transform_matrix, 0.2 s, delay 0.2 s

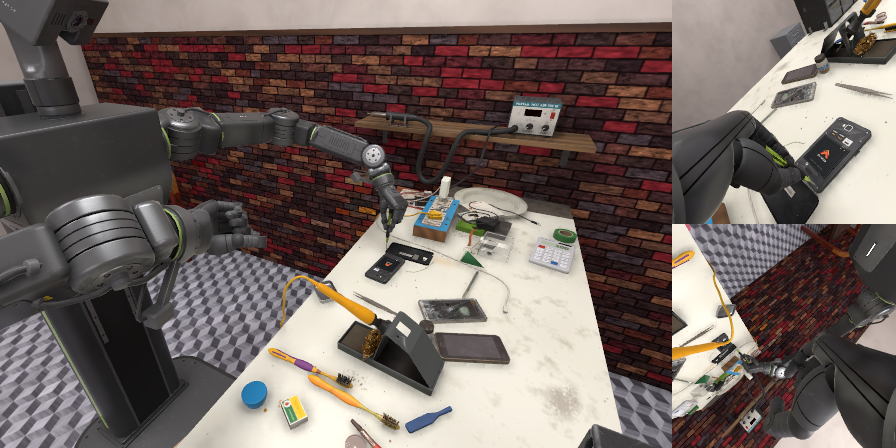R 485 -5 316, 60 76 -24, -79 54 -29, 16, tips 14 20 91, 14 59 92, 5 37 62, -8 34 56, -18 33 50. L 517 483 97, -1 -16 -99, -93 36 -5, 0, tips 13 -29 104, 14 -46 106, 5 -38 53, -8 -34 48, -17 -32 45. Camera 762 -319 558, -40 78 -48, 89 46 0
right matrix: 0.091 -0.793 0.602 0.485 -0.360 0.538 0.762 -0.005 -0.929 -0.286 -0.237 0.316; gripper: 0.016; thumb: 0.014 0.020 0.091; index: 0.014 0.059 0.092; middle: 0.005 0.037 0.062; ring: -0.008 0.034 0.056; little: -0.018 0.033 0.050
left matrix: -0.368 -0.930 -0.010 0.517 -0.918 0.365 -0.159 0.483 0.151 -0.049 -0.987 0.097; gripper: 0.000; thumb: 0.013 -0.029 0.104; index: 0.014 -0.046 0.106; middle: 0.005 -0.038 0.053; ring: -0.008 -0.034 0.048; little: -0.017 -0.032 0.045

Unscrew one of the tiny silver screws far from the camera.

right matrix: 0.091 -0.793 0.602 0.485 -0.359 0.538 0.763 -0.005 -0.929 -0.285 -0.236 0.317; gripper: 0.015; thumb: 0.014 0.019 0.091; index: 0.015 0.059 0.092; middle: 0.005 0.036 0.062; ring: -0.008 0.034 0.055
left matrix: -0.681 -0.730 -0.060 0.518 -0.716 0.681 -0.153 0.483 0.153 -0.061 -0.986 0.096; thumb: 0.016 -0.049 0.096; index: 0.018 -0.025 0.096
